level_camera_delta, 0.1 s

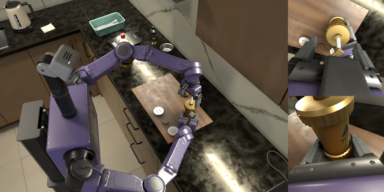R 182 1158 888, 27 34 90, 96 0 -28, 71. L 173 1031 888, 0 100 0, 62 0 -79, 94. Base. Camera 1193, -5 74 67, 100 7 0

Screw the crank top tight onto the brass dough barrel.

R500500500500500500490 L495499500500414500500 B500500500
